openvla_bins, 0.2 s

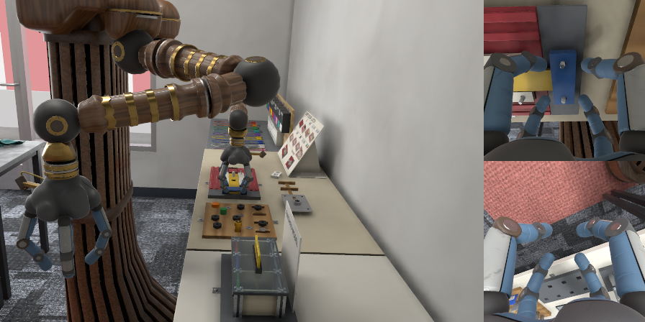R -349 198 821, -5 96 29, 93 -6 37, 60, tips 0 -40 179, 40 0 179, 0 40 179, -40 0 179. L -30 105 1709, -5 96 28, 72 24 -65, 81, tips 0 49 179, 50 0 179, 0 -51 179, -49 1 179. Base. Camera 644, 5 -96 -29

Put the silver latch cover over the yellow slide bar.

128 128 128 128 128 128 78 128 128 128 128 128 128 128 128 128 128 128 128 129 121 127 128 128 128 104 128 128 128 128 128 128 128 128 128 128 128 128 128 128 128
